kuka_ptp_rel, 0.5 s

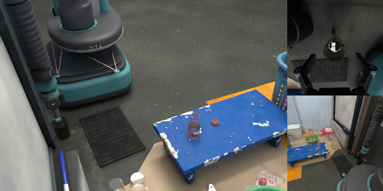R joints 29 56 125 -5 -1 -118, 408 -189 105, 0 0 -100, -100 -8 0, 96. Torso joints 64. Camera 1245 -101 836, -73 25 -63, 35 93 -3

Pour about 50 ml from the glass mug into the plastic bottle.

PTP_REL {A1 0.00, A2 6.95, A3 -3.89, A4 2.96, A5 -3.06, A6 -2.97}
